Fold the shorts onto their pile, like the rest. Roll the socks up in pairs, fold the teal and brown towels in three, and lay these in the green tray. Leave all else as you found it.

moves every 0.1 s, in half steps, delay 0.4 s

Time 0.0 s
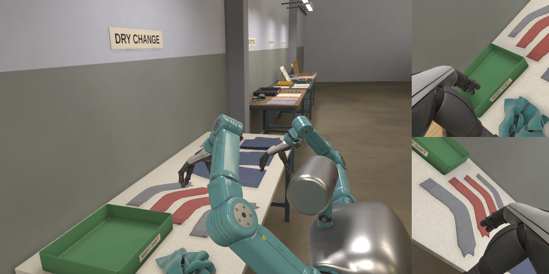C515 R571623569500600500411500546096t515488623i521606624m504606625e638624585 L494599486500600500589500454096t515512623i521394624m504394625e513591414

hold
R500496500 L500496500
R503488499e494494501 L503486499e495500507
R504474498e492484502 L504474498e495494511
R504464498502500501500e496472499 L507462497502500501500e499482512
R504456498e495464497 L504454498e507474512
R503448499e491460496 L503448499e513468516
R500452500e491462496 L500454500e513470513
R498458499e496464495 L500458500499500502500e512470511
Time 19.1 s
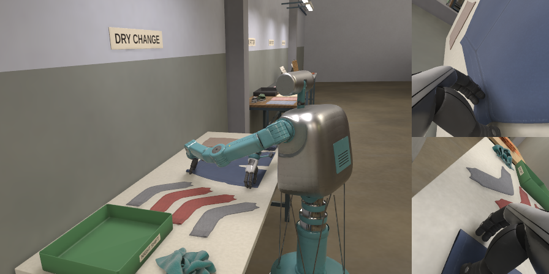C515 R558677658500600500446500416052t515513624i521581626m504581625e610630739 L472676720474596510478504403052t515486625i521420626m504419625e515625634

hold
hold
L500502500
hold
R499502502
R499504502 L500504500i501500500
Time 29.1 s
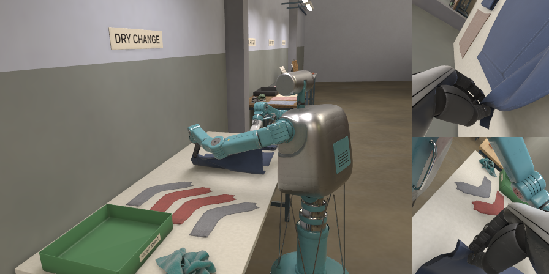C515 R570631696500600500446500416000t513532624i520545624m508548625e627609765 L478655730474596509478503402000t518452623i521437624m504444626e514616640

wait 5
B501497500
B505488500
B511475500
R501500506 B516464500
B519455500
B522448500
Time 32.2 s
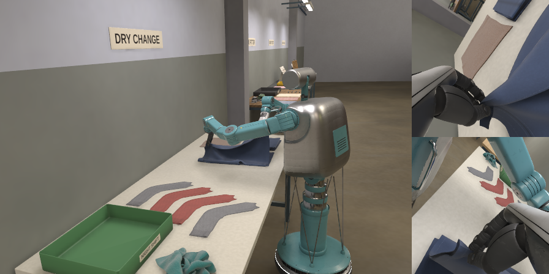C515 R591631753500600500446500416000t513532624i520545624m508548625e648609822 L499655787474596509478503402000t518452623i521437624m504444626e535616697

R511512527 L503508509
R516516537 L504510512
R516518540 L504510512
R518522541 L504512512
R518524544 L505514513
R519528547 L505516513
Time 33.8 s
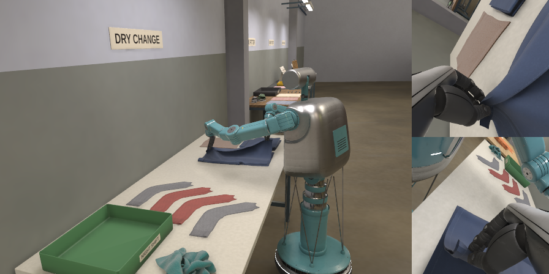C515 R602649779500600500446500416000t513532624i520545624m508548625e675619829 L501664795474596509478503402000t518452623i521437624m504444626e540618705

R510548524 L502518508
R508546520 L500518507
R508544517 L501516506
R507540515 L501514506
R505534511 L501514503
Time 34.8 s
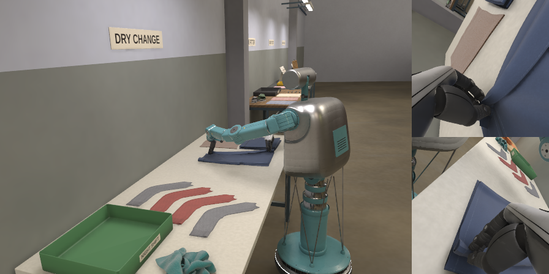C515 R608672792500600500446500416000t513532624i520545624m508548625e688627827 L503673799474596509478503402000t518452623i521437624m504444626e545620712

R501500506495500504500t504518495i499494497m497498498e508494503 L501500503t500489494i499506498m500504497
R503498509489500505500t502501500i501515503m497512501 L501500506t498511500i500496500m500492499
R504498512485500504500t502489500i501528502m498524501 L502498508502502501500t497525502i500490502m500485500
R505498513484500506500t503486500i501528500m498520500 L503498509t497527502i500489502m500483500
R505498513481500506500m499514499 L503498509t498522501
R506498516480500508500t500495500i500507499m499507499 L503498509t500509500m500495500
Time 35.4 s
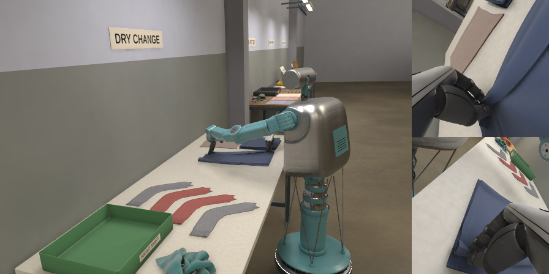C515 R608674793499600498446497416001t513531624i520545624m506549625e688626827 L503674799474596509478503402000t518453623i521437624m504443625e545620712

R506500516481500506500i500501500 L504500508
R505498513484500506500 L504500508501500498500
R505498511484500506500 L503498507
R503498509487500505500 L503498507
R503500507
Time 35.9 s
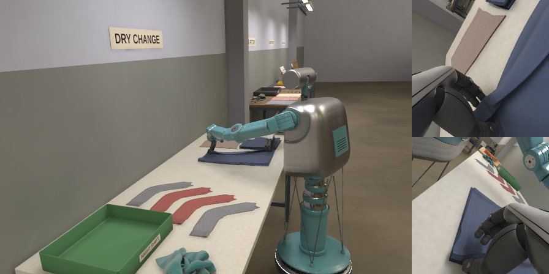C515 R609673796493598481447480418040t515519624i521575625m504573625e693627826 L504673802474596510477504403040t515481624i521426626m504426625e546619715

R501500503499500502500
hold
hold
hold
hold
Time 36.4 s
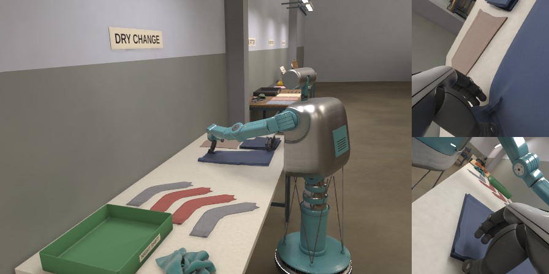C515 R610673798489595471448470420040t515519624i521574625m504575625e695629825 L504673803474596511477505403040t515481624i521426626m504425625e548618717

hold
R499500497
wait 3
R505500513 L509500518502500508500
R510498528 L518498537504500515500
R512498535498500499500 L525496541506500519500
R514496536 L525492534506500519500
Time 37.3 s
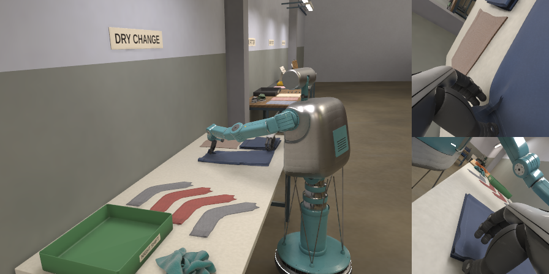C515 R610673798489595471448470420040t515519624i521574625m504575625e695629825 L504673803474596510477505403040t515481624i521426626m504425625e548618717

R512494535 L525486517504500515500
R511492534 L523476501503500509500
R508484527t499497501 L528462488e471502458
R505474525 L532452481
R501462523t499496501 L534450479501496496500
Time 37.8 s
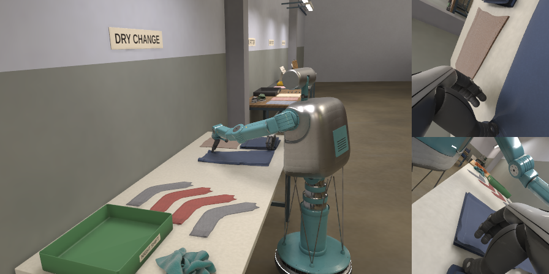C515 R613672805489595471448469420038t516522624i521574625m504575625e696628825 L509672811461591514477505403040t515481624i521426626m504425625e549620718

R498452520t499498500 L535454478500490493500
R493448517t500500499 L534458475500482490500
R491450513501504498500t500501499e495474511 L529462472502474487500
R488456507503514495500t500501500 L527464468501470484500
R485462504507524493500 L527464460501470484500
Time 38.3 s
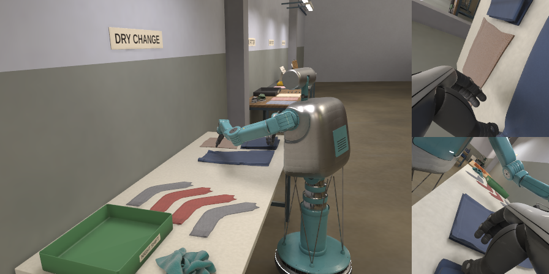C515 R614665812489595471448469420041t515518625i521574625m504575625e696625827 L517661808460590515479506402040t515481624i521426626m504425625e543621708

R483464503510528492500 L525464457501470484500
R483464503510530492500 L523466453501472484500
R482468505508530491500 L519470448501472484500
R479470505508528491500 L520472443500470483500
R478470507510528492500 L516474441499470484500
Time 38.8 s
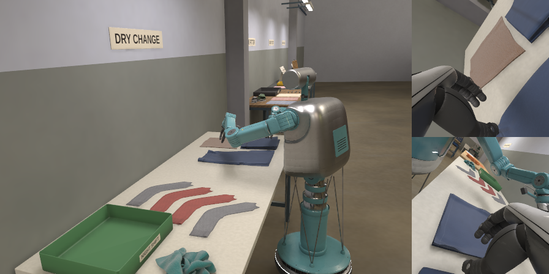C515 R611653815490596476437475426040t515519624i521574625m504575625e696619829 L525650798468595507504509400040t515481624i521426626m504425625e539621701

R478472507509528494500 L515474440500472486500
R478476507507526493500 L513478439500474486500e487496462
R477478506507524493500 L513482436500476486500
R477480506509524494500 L510484436500476486500
R479482505509524494500 L507488437499476487500
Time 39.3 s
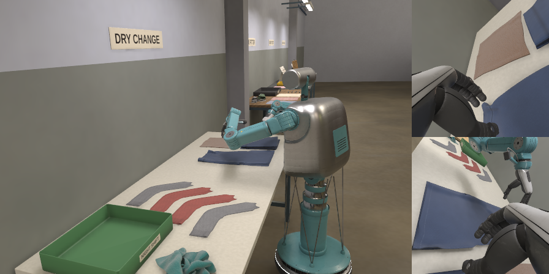C515 R606645817492599487418486444040t515519625i521574625m504575625e697614831 L530643783481598502532508405040t515481624i521426626m504425625e536622693

R479486505507522493500 L506490441499478487500
R478488507506520495500 L505494443501480488500
R479490505506518495500 L503496446500482490500
R484492506505514496500 L503498453498486492500
R491496503504508498500 L502498472499492494500
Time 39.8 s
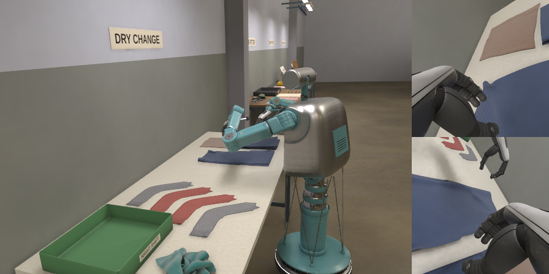C515 R601640819496600495408494461040t515519625i521574625m504575625e693610832 L533638768492600500551504414040t515481624i521426626m504425625e534622682

hold
hold
hold
B498498504
B492489515
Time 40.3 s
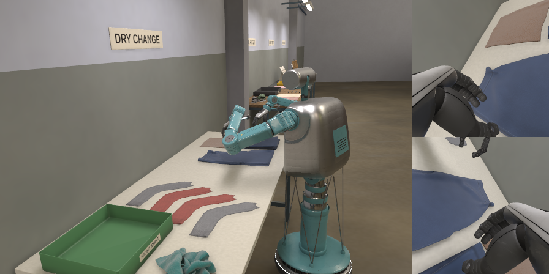C515 R596637820500600500403500475040t515519625i521574625m504575625e688608833 L535637755500600500563500423040t515481624i521426626m504425625e533622673

B485477531
B478465547
B473457558
B470451565
B470449568
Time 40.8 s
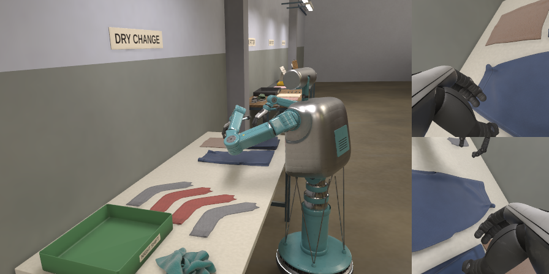C515 R596638819501600500404500472040t515519625i521574625m504575625e688608834 L536638752501600500565499424040t515481624i521426626m504425625e536622672

B471451566
B473456559
B478464548
B484475535
B492487519
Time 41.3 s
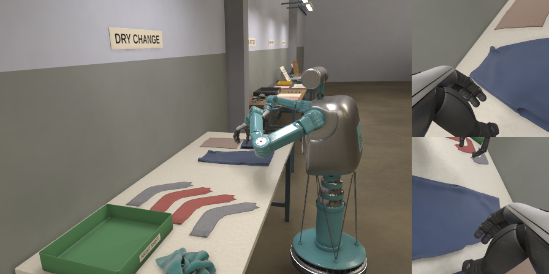C515 R599637810500600500413500450040t515519625i521574625m504575625e684608845 L556637731500600500581500442040t515481624i521426626m504425625e571622654

hold
hold
hold
hold
hold
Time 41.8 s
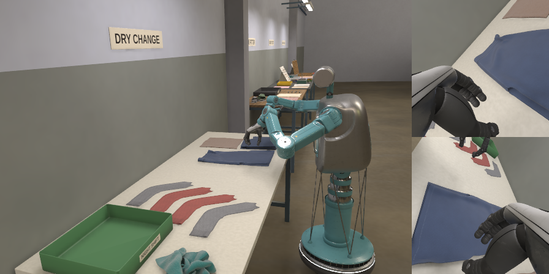C515 R601637806500600500421500439040t515519625i521574625m504575625e680608853 L569637722500600500588500453040t515481624i521426626m504425625e599622646

hold
R487500498500508500500t500497500i500503501m500503501 L490504515t500502500i500497500m500497500
R476502496500518500500t500491500i500509501m500509501 L482508529500498500500t500508500i500492500m500492500
R467504495500524500500t500486500i500514500m500514500 L477512540500496500500t500513500i500487500m500487500
R463506494500528500500 L473516542500496500500t500512500i500489500m500489500
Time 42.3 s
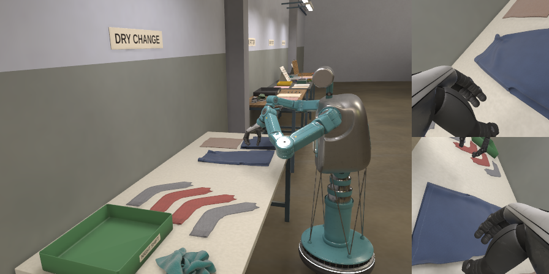C515 R600638806500600500421500439040t515519625i521574625m504575625e680608853 L568637722500600500588500453040t515481624i521426626m504425625e599622646

R461510493500530500500 L472518544500496500500m500493500
R460514492500532500500 L471522546502494501500
R460518492501534503500i500501500 L471526546501494503500
R458520493501538503500 L471530546501496503500
R458526491500538500500 L473534542500496500500
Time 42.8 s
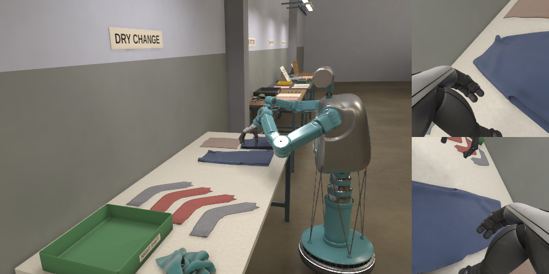C515 R593639805501600500410501455067t515506625i521588625m504588625e675608851 L563640730501600499589499455065t515493624i521413626m504413625e597623653

R458532491500538500500 L474538541500494500500
R461536490502538501500 L478540536502494501500
R462536491502538501500 L480540532502494501500
R464540490502538501500 L482540529501494503500
R466542489499536502500 L485542526
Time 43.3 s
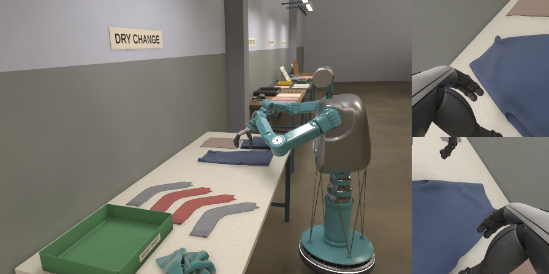C515 R582644802501600500401501487069t515505625i521589625m504589625e667611845 L556648742501600499591499460069t515495624i521412626m504411625e596625665

R469544488500536500500e471516465 L486542520502496501500
R471544490502532501500e472514464 L489542516
R474548492502522501500 L491544513
R478554493500510500500 L495544511
R481560492500504500500 L496542509
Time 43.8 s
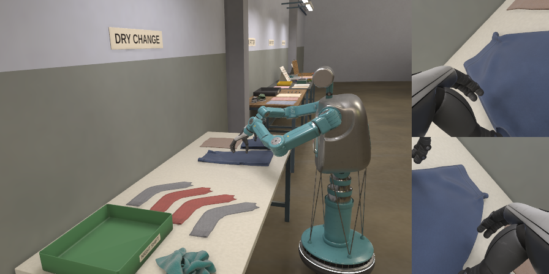C515 R572655800500600499402500522069t515505625i521589625m504589625e657616836 L551659750500600500593500464069t515495624i521412626m504411625e597629674

R484558491 L495534507500500500500
R491536496 L498520503
R498512499
hold
hold
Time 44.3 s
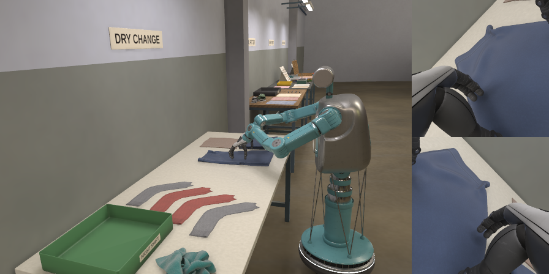C515 R566667798501600500406501535069t515505625i521589625m504589625e652621828 L549669753500600500594500465069t515495624i521412626m504411625e599632677

hold
hold
R499500502
hold
R497498501
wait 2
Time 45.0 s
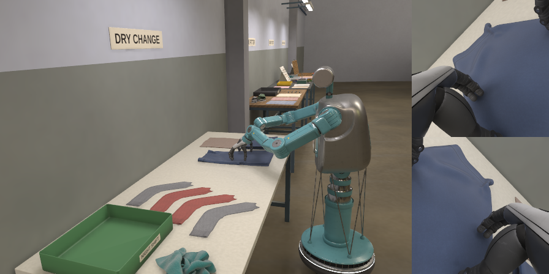C515 R565672797500600500406500535069t515505625i521589625m504589625e652623826 L549672754500600500594500465069t515495624i521412626m504411625e600633678

hold
R503512502 L499510502
R505520503 L499516502
R504516505 L501514503
hold
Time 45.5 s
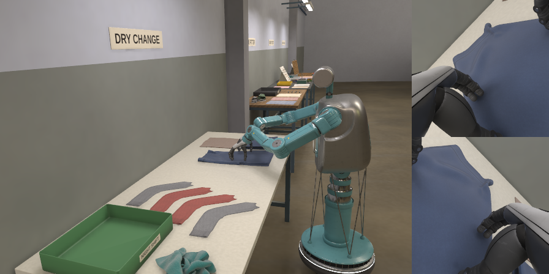C515 R565672798500600500406500535069t515505625i521589625m504589625e651623826 L549672754500600500594500465069t515495624i521412626m504411625e600633678

L500500500
hold
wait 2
R501502498 L500502500
R501506498 L500504500
R500508500 L500506500
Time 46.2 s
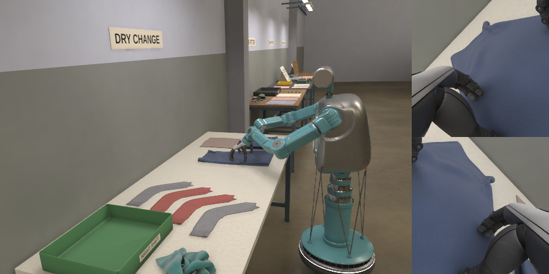C515 R565674798500600500406500535069t515505625i521589625m504589625e652624826 L549674754500600500594500465069t515495624i521412626m504411625e601634678

R500510500
R500510500 L500504500
R500510500 L500504500
R500510500 L500506500
R500510500500500500500 L500508500
L500508500
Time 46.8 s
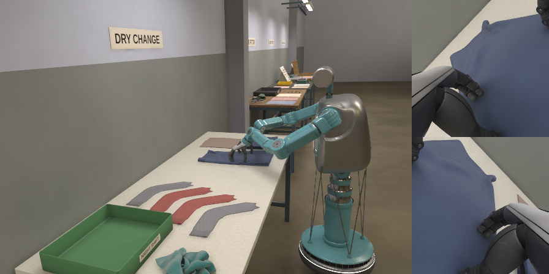C515 R566676798500600500406500535069t515505625i521589625m504589625e653625826 L549675754500600500594500465069t515495624i521412626m504411625e601634678

Rm501501501 L500508500i500499500
Rt501500500i500501500 Lt500501500
L500508500
hold
Rt501501500 Li500499499
